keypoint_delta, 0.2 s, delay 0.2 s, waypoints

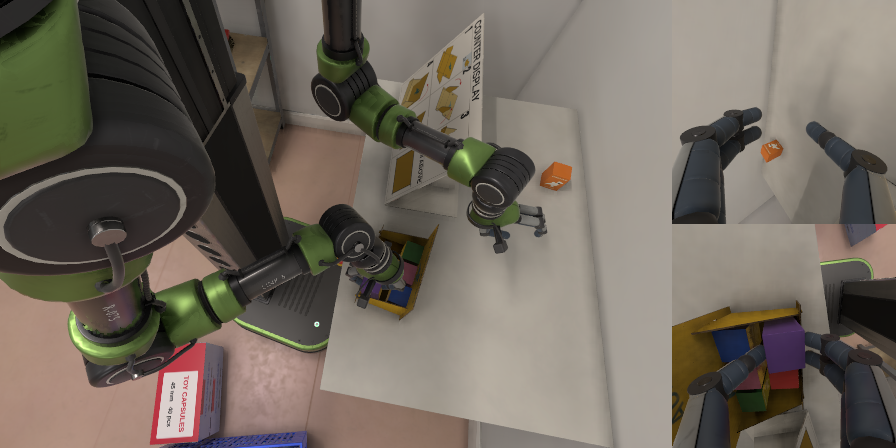R 98 757 190, 2 100 1, -93 2 36, 37, tips 0 -26 145, 12 28 146, -12 28 146. L 405 692 282, 76 64 -7, -64 77 5, 48, tips 0 33 145, 12 -32 146, -12 -32 146. Base. Camera 844, 2 92 39, 100 -2 0

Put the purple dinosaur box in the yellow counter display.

R500522500487500505513500495t500509498i500491498m500491498 L500500501504496499498503498t500500500i500500500m500500500 B500500500
